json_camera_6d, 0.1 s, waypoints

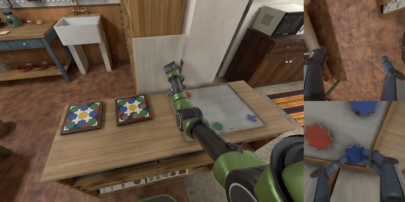R 176 -64 958, -2 69 72, -86 35 -36, 37, tips 0 -27 144, 12 28 147, -12 28 146. L -509 615 587, -44 58 69, 89 37 26, 126, tips 0 75 145, 12 -74 147, -12 -74 146. Base. Head -12 47. Camera 1499, 0 -68 -73
{"right": {"position": [0.176, -0.064, 0.958], "rotation": [0.507, 0.630, -0.588, -0.862, 0.355, -0.363], "gripper": 0.037, "thumb": [0.000, -0.027, 0.144], "index": [0.012, 0.028, 0.147], "middle": [-0.012, 0.028, 0.146]}, "left": {"position": [-0.509, 0.615, 0.587], "rotation": [0.100, -0.730, 0.676, 0.893, 0.366, 0.263], "gripper": 0.126, "thumb": [0.000, 0.075, 0.145], "index": [0.012, -0.074, 0.147], "middle": [-0.012, -0.074, 0.146]}, "base": [0.000, 0.000, 0.000], "head": [-0.210, 0.822]}

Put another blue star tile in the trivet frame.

{"right": {"position": [0.171, -0.074, 0.939], "rotation": [0.507, 0.631, -0.587, -0.861, 0.355, -0.363], "gripper": 0.022, "thumb": [0.000, -0.014, 0.140], "index": [0.012, 0.016, 0.144], "middle": [-0.012, 0.017, 0.144]}, "left": {"position": [-0.509, 0.616, 0.587], "rotation": [0.100, -0.733, 0.673, 0.888, 0.371, 0.272], "gripper": 0.125, "thumb": [0.000, 0.075, 0.145], "index": [0.012, -0.074, 0.146], "middle": [-0.012, -0.074, 0.146]}, "base": [0.000, 0.000, 0.000], "head": [-0.205, 0.822]}
